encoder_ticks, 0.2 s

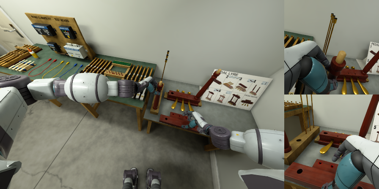R joints 58 82 -99 128 -24 -37 137, 433 -305 97, 18 44 -88, 96 -26 6, 47, tips 22 12 153, 22 104 155, 9 54 93. L joints 83 45 -94 126 20 -42 118, 558 -92 291, -6 -72 -69, -100 8 0, 9, tips 21 -38 153, 23 -80 154, 9 -54 85. Torso joints 524. Base. Camera 156 3 789, 59 2 -81, 3 -100 0
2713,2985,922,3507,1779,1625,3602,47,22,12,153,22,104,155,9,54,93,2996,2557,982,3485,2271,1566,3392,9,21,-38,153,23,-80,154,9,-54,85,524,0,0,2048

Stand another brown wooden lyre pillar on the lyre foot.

2713,2985,922,3507,1779,1625,3602,47,22,11,153,22,104,155,9,54,93,2999,2558,983,3487,2274,1565,3391,0,24,-62,145,27,-56,146,9,-54,81,524,0,0,2048
